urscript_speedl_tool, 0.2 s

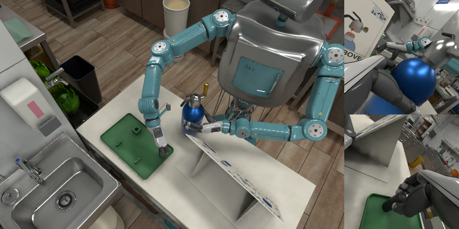R -30 957 451, 2 100 -5, 34 -6 -94, 21, tips 15 30 124, 24 65 125, 7 66 125. L 113 892 588, -68 12 72, 73 -1 69, 94, tips 15 10 124, 21 -100 125, 4 -99 127. Camera 1030, 1 83 55, 100 -2 0

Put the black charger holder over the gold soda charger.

speedl(in_tool([-0.002, 0.005, -0.090, 0.00, 0.00, 0.00]), a=5) # right
rq_move(238) # right
set_thumb([0.000, 0.000, 0.000]) # right
set_index([0.000, 0.000, 0.000]) # right
set_middle([0.000, 0.000, 0.000]) # right
speedl(in_tool([0.000, 0.000, 0.000, 0.00, 0.00, 0.00]), a=5) # left
rq_move(44) # left
set_thumb([0.000, 0.000, 0.000]) # left
set_index([0.000, 0.000, 0.000]) # left
set_middle([0.000, 0.000, 0.000]) # left
